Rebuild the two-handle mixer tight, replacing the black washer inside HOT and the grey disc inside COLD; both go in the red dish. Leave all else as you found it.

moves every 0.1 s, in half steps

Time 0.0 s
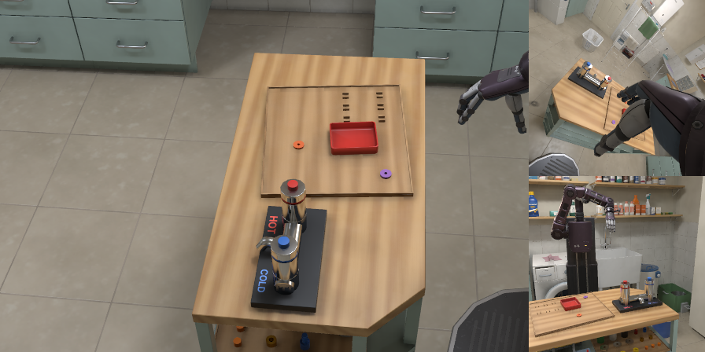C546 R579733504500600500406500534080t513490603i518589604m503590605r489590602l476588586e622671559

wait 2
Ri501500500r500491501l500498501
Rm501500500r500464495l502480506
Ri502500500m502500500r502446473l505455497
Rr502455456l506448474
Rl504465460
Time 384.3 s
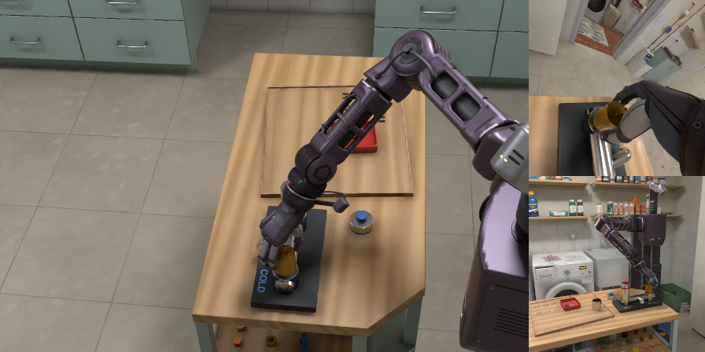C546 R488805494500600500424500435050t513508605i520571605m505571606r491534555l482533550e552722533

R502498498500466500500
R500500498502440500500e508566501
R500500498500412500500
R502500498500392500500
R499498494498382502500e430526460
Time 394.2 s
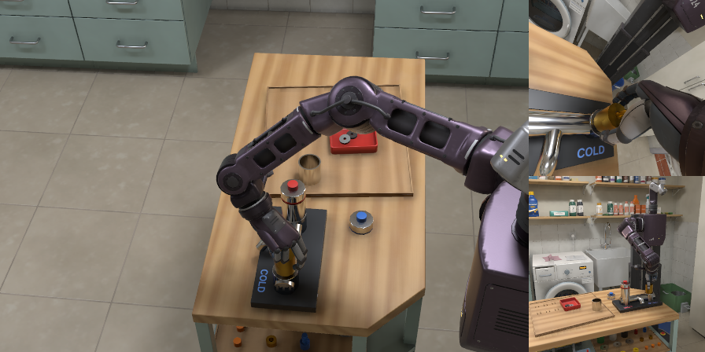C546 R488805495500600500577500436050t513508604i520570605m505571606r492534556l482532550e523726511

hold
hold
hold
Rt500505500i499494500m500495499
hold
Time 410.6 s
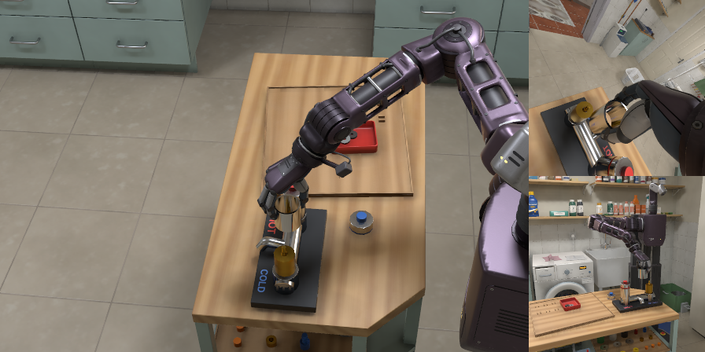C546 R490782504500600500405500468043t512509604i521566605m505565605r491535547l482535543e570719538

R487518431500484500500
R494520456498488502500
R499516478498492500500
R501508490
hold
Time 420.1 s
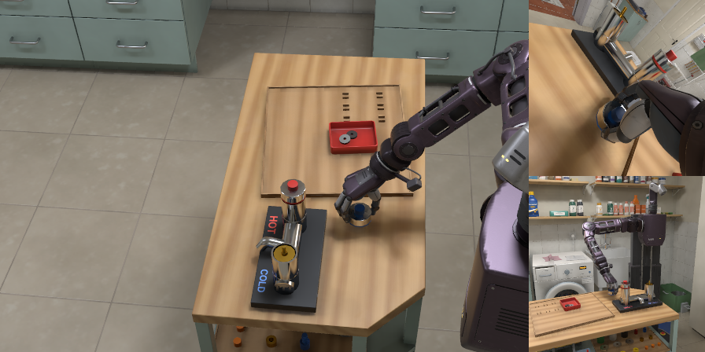C546 R527819532500600500402500480042t513511604i520566605m504565605r492533551l482533546e600732537

R449438448500492500500t502525495r500500498l500501498
R442432439500490500500
R437428435500490500500
R435426436500490500500r500501498l500501499
R433426432500488500500
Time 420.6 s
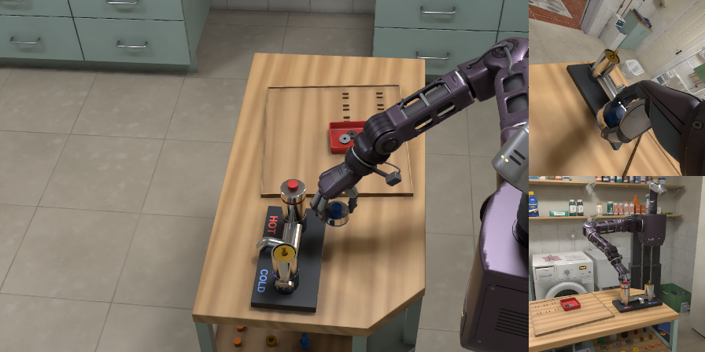C546 R513802518500600500404500473042t513511604i520566605m504565605r492533549l482534544e594731539

R433426432500488500500
R433432432500490500500e426482503
R430436428500490500500
R431442430500490500500
R437452435498490500500
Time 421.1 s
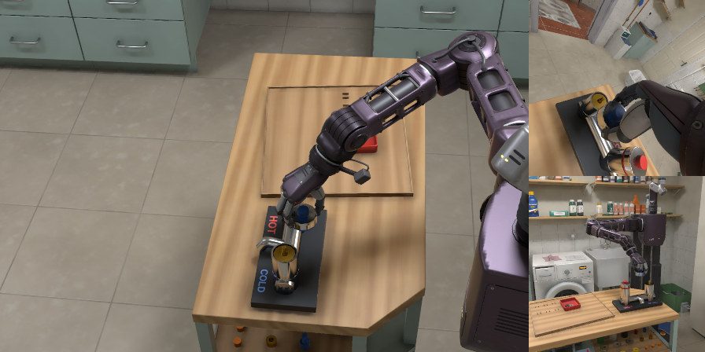C546 R496786502500600500407500464042t513511604i520566605m504565605r492534548l482535543e576727539

R449462448498492500500
R465474462500494500500t501525495m501487497r500501499
R479484476
hold
R498496496
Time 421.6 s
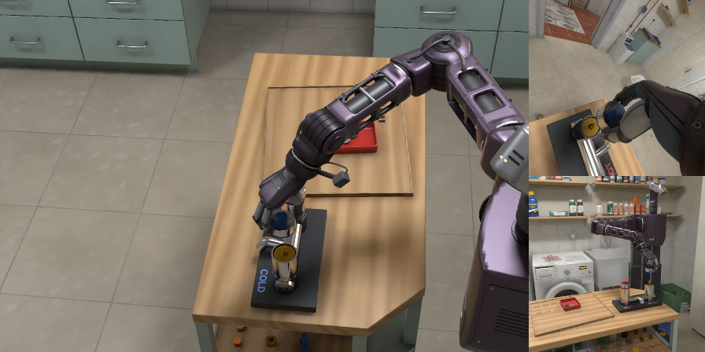C546 R488780494501600500408500460042t512511604i521566605m505565605r492535547l482535543e565725537

hold
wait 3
R502500498
R504500498
hold
hold
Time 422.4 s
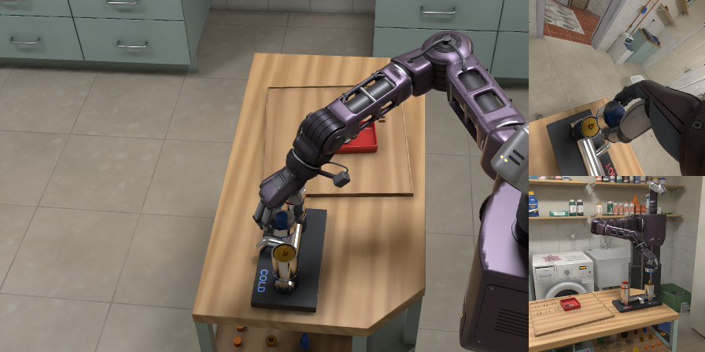C546 R488780494500600500408500460042t512511604i521566605m506566605r492535547l482535543e565725537

hold
R500516498
R500532498
R500542498
R500542498
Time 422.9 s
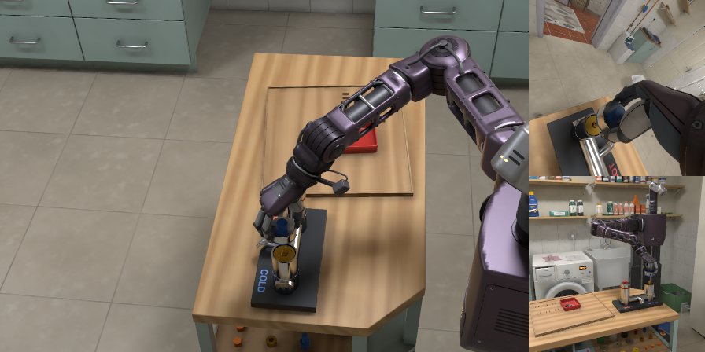C546 R488786494500600500408500460042t512511604i521566605m506566605r492535547l482535543e565728537

R502542498t503525495r500501500
R501538496
R502528498e496506499
R500518498
R500510498
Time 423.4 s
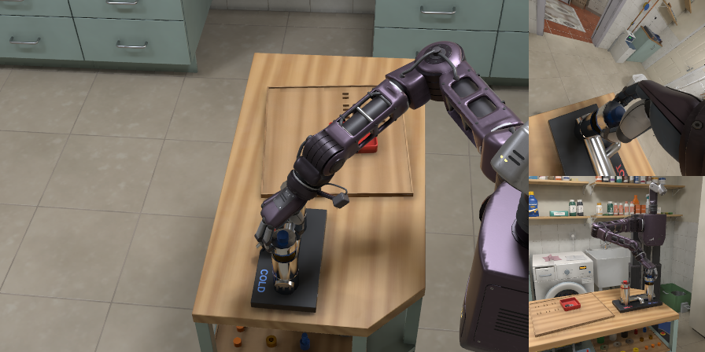C546 R488794494500600500408500460042t513511604i521566605m506565605r492536547l482535543e563730537

R501508496
R502506498
R502506498
R500504498
hold
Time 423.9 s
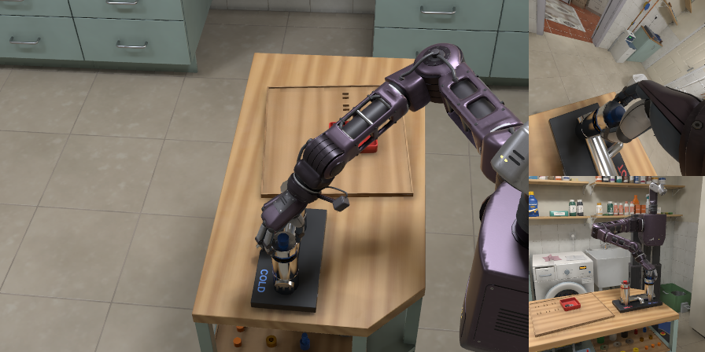C546 R488796494500600500408500460042t513511604i521566605m506565605r492536547l482535543e563731537

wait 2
R502502498
R502508498
R502512498
R499510496
R499506496
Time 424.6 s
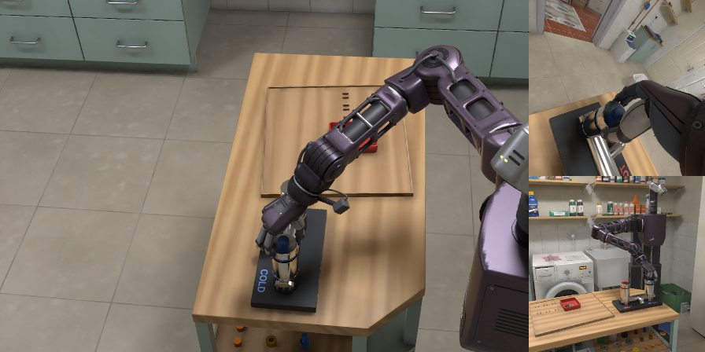C546 R488798494500600500408500460042t513511604i521566605m506565605r492536547l482535543e563732536

hold
hold
Rt500513498i499494499m500493498
Rt500499500i500499500m500499500
Rt500498500i500502500m500502500
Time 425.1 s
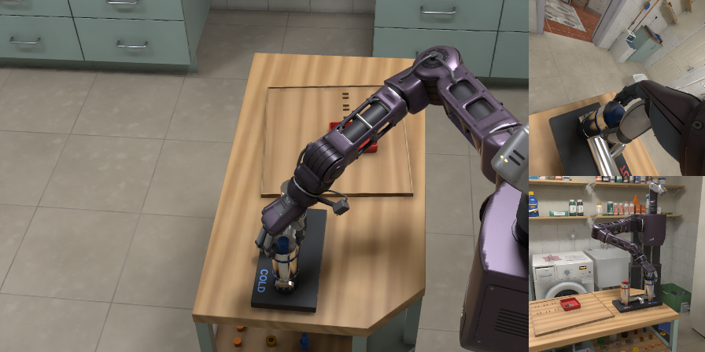C546 R488798494500600500408500460045t513509604i521567605m505566605r492536547l482535543e563733536

Rt500496500i500504500m500504500
Rt500495500i500508500m500509500r500500501l500500501
Ri499507500r500499504l500499503
Rt500498500i499503500m500505500r500499503
Rm500501500r500498505l501499505
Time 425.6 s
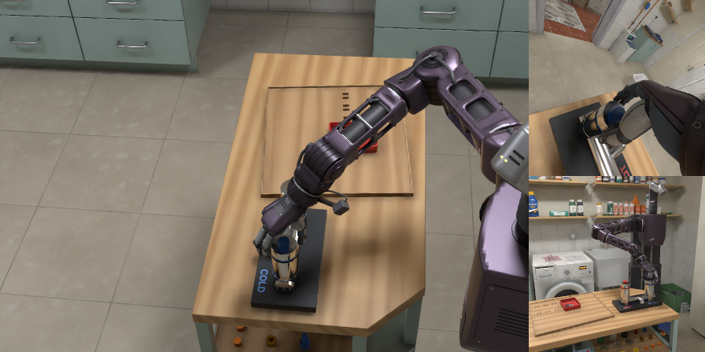C546 R488798494500600500408500460058t513504604i520574605m506574606r492535550l482534546e563733536

R502494498t500501500r500500503
R502484500r500500503l500499503
R502474500r500500502
R502472498
R502478498r500500501
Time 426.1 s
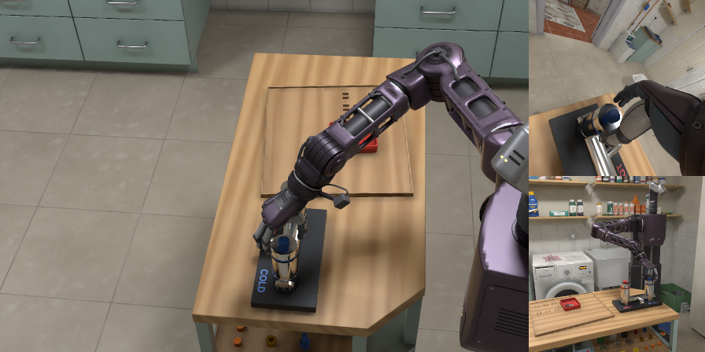C546 R488793494500600500408500460057t513504604i520574605m506574606r492534554l482533549e564731537

Rr500500501
hold
hold
Rt500512500i500488500m500488500
hold
Rt500512500i500489500m500488500
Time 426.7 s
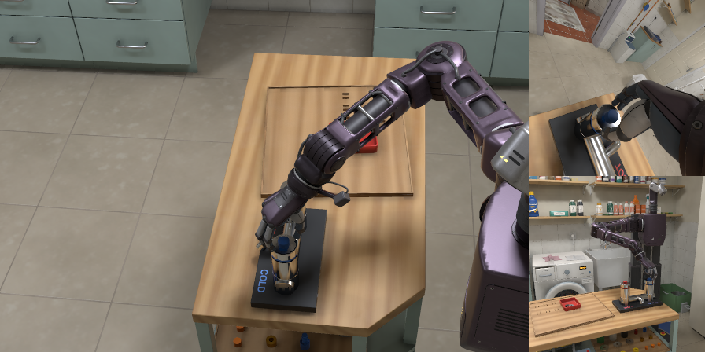C546 R488793494500600500408500460037t513514605i520564605m506564606r492534555l482533549e564730537

Rt500503500i500495500
Rt500503500i500496500m500496500
Rt500503500
Rt500503499i500497499m500497499
Rt500502500i500499500m500500499
R499500496
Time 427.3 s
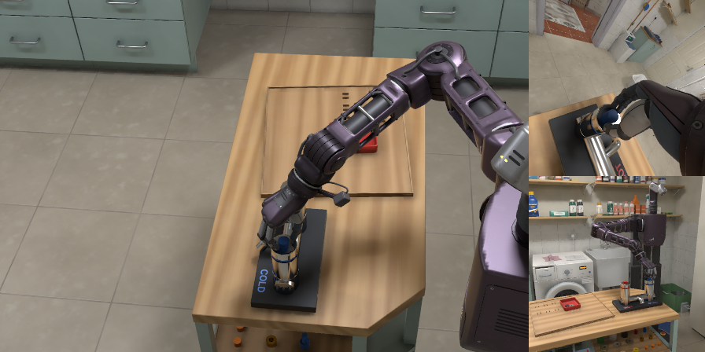C546 R488793494500600500408500460026t513519604i520558605m505558605r492534555l482533549e564730537

R499504496i500501500m500501500
R500508498
R500512498502500498500
R500518498t499501500
R500524498503500494500
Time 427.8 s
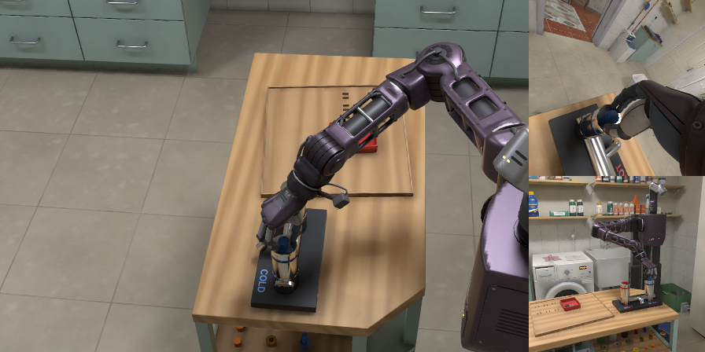C546 R488793494501600500408501460027t513518605i520558605m505559604r492534555l482533549e563731537

R500530500i500501501
R500534500503500494500i500502501m500501501
R502536502501500494500
R502536502t499503500m500501502
R502530504i501503502m500502502
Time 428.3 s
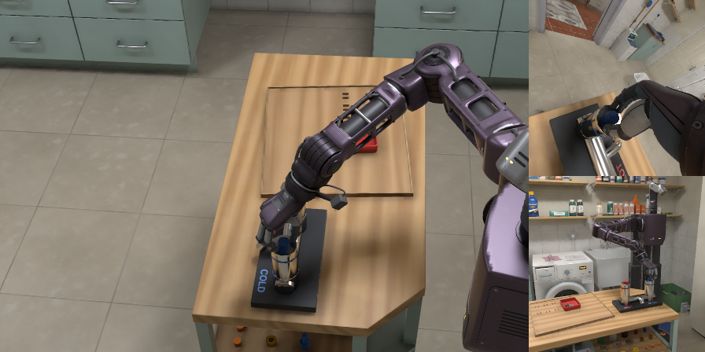C546 R487794493502600501409503460027t512518605i519557605m505558604r492534555l482533549e561731536

R504522503500500498500i501504502
R504514503498500502500t500504500
R504506501499500504500i501504501
R502502500498500502500m500501501
hold
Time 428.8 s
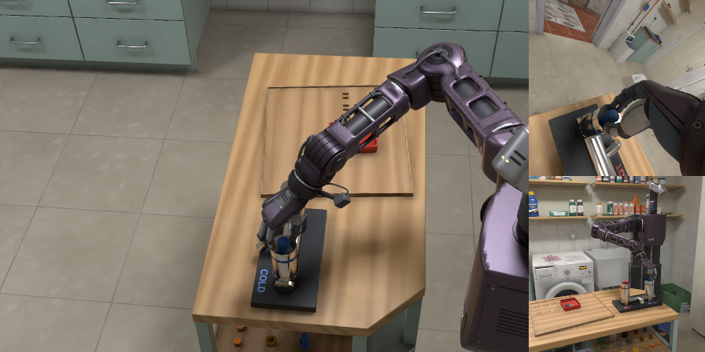C546 R488793494500600500408500460027t513521605i520561606m505560606r492534555l482533549e564731537

hold
R500484498t499496499i500505499m500504500
R502464498t499482499i500515499m500518499
R505440495t500476500i500520499m500523499e515470506
R515430492m500517499e519466506
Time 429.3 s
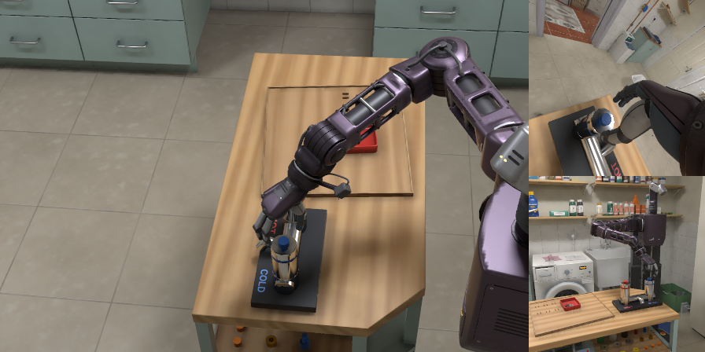C546 R489785494500600500408500460062t512503605i520577606m505578606r492534555l482533549e565728537

R525428489t501490500
R533436488m500501500
R531452488
R521468491
R509482493
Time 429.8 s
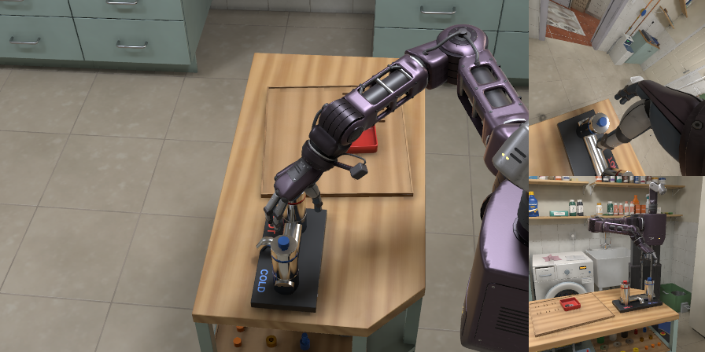C546 R495773492500600500408500460072t513497605i520582605m505582605r492534555l482533549e571723538

hold
hold
hold
hold
hold
